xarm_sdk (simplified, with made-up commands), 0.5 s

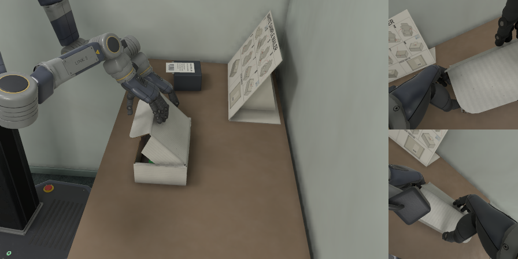R 492 -90 183, -9 -1 -100, 99 12 -9, 84, tips 15 5 125, 21 103 125, 4 105 126, -12 95 122, -28 97 106. L 509 46 92, 3 -27 -96, -98 -20 3, 49, tips 15 -15 125, 21 -80 126, 5 -79 125, -12 -79 122, -28 -81 109. Base. Camera 766 -1025 895, -10 78 -62, 99 16 4
right.set_servo_cartesian([491.9, -89.8, 182.9, -174.7, 0.0, 96.8])
right.set_gripper_position(741)
right.move_thumb(15.3, 5.4, 124.8)
right.move_index(21.4, 103.0, 125.0)
right.move_middle(3.9, 105.3, 125.6)
right.move_ring(-12.4, 95.0, 121.7)
right.move_little(-28.0, 96.6, 106.2)
left.set_servo_cartesian([509.1, 46.3, 92.0, 178.4, -15.5, -78.2])
left.set_gripper_position(432)
left.move_thumb(15.4, -15.3, 124.9)
left.move_index(21.0, -79.8, 125.6)
left.move_middle(4.5, -78.5, 125.2)
left.move_ring(-12.5, -78.8, 121.5)
left.move_little(-27.8, -81.0, 109.1)
base.move(0.0, 0.0, 0.0)

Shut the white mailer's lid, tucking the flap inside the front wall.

right.set_servo_cartesian([484.7, -90.4, 162.8, -180.9, 0.0, 96.8])
right.set_gripper_position(594)
right.move_thumb(15.3, 12.5, 124.9)
right.move_index(21.0, 90.2, 126.6)
right.move_middle(3.9, 95.9, 125.6)
right.move_ring(-12.4, 93.8, 121.7)
right.move_little(-28.1, 92.5, 107.9)
left.set_servo_cartesian([508.0, 46.0, 79.3, 177.6, -14.9, -77.9])
left.set_gripper_position(436)
left.move_thumb(13.4, -17.0, 124.0)
left.move_index(21.0, -83.7, 125.6)
left.move_middle(4.5, -78.4, 125.2)
left.move_ring(-12.5, -78.5, 121.5)
left.move_little(-27.8, -81.1, 108.9)
